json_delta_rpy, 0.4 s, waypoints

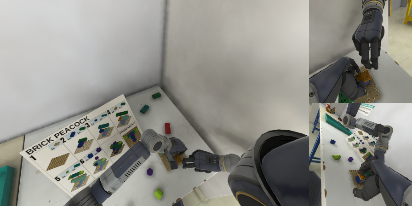R 199 -220 76, 17 30 -94, 46 82 34, 45, tips 15 17 124, 24 77 126, 7 77 126, -10 40 66, -21 39 59. L 263 -178 56, -21 0 -98, -25 97 5, 12, tips 17 -27 107, 18 -65 107, 6 -44 67, -10 -40 60, -22 -40 55. Base. Head -15 50. Camera 105 -22 710, 61 -17 -77, -27 -96 0

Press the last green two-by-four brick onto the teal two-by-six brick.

{"right": {"position": {"x": 0.8, "y": 0.3, "z": 0.1}, "rotation": {"roll": -0.1, "pitch": 0.0, "yaw": 0.0}, "thumb": {"thumb_x": -0.1, "thumb_y": 0.0, "thumb_z": 0.0}, "ring": {"ring_x": 0.0, "ring_y": 0.3, "ring_z": -0.5}, "little": {"little_x": -0.2, "little_y": 0.1, "little_z": -0.6}}, "left": {"position": {"x": 3.4, "y": 53.4, "z": 30.8}, "rotation": {"roll": -11.9, "pitch": -9.1, "yaw": -1.2}, "grip": 0.29, "thumb": {"thumb_x": -2.0, "thumb_y": 9.3, "thumb_z": 1.1}, "index": {"index_x": -2.0, "index_y": -11.6, "index_z": 0.6}, "middle": {"middle_x": 0.0, "middle_y": 0.1, "middle_z": 5.6}, "ring": {"ring_x": 0.0, "ring_y": 0.0, "ring_z": 2.5}, "little": {"little_x": 0.9, "little_y": 1.0, "little_z": 4.2}}, "head": {"pan": 0.1, "tilt": 0.0}}
